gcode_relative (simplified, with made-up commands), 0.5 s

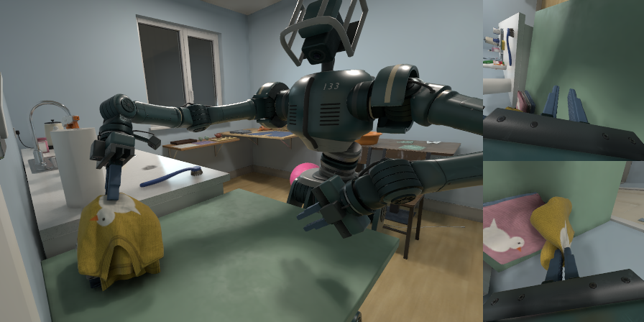R 693 -128 1015, 32 45 -84, -11 89 43, 6. L 371 135 920, 1 -79 -62, -6 61 -79, 18. Base. Camera 809 397 1182, -66 -71 -23, -72 69 -5

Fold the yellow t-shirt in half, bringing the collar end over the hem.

T1 G91 G1 X1.0 Y-23.6 Z-18.4 A1.4 B0.0 C0.0 S7.4
